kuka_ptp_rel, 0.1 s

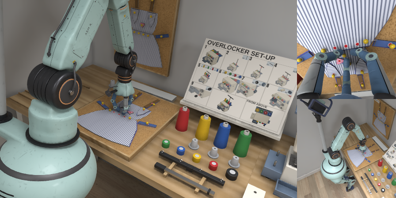R joints 1 22 131 0 19 -49, 339 -6 19, 0 0 -100, 67 74 0, 21, tips 0 -18 147, 17 10 147, -16 9 146. Torso joints 262. Base. Camera -525 -574 668, 78 40 -49, 50 -86 9

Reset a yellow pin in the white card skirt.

PTP_REL {A1 0.23, A2 0.01, A3 0.02, A4 0.10, A5 -0.04, A6 -0.33}
GRIP(21.5)
